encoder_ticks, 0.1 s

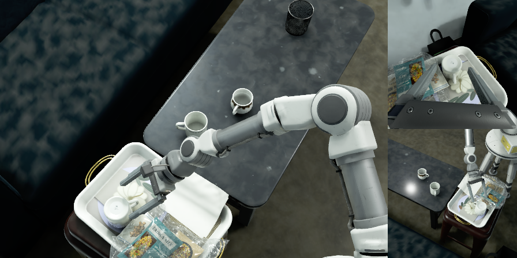R joints 4 68 49 102 15 11 84, 410 432 159, -9 74 -67, 99 11 0, 80. Torso joints 33. Camera 19 337 1268, 44 -8 -89, -20 -98 -1
2099,2826,2608,3207,2223,2172,2999,80,33

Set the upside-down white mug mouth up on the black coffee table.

2074,2856,2600,3183,2222,2159,2993,80,33
